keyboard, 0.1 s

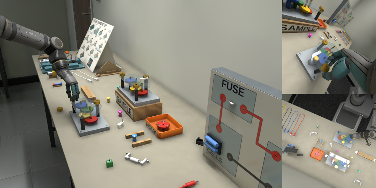R -277 435 979, -1 100 0, 63 0 -78, 27, tips 8 19 104, 19 59 105, 3 59 105. Base. Camera 1321, 0 40 92, 100 1 0

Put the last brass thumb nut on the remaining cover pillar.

> z8
